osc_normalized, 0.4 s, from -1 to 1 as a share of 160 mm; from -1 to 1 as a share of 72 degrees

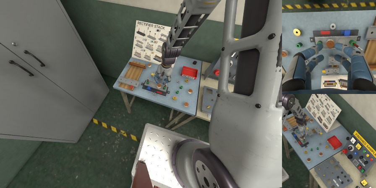R 635 202 937, 1 0 -100, 5 100 0, 30, tips 19 -23 147, 18 23 147, -18 23 146, -18 -23 147. Camera 187 211 1502, 46 15 -88, 31 -95 0

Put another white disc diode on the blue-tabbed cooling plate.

[-0.167, -0.461, 0.062, -0.001, 0.004, 0.000, 0.53, 0.000, 0.000, 0.000, 0.000, 0.000, 0.000, 0.000, 0.000, 0.000, 0.000, 0.000, 0.000]
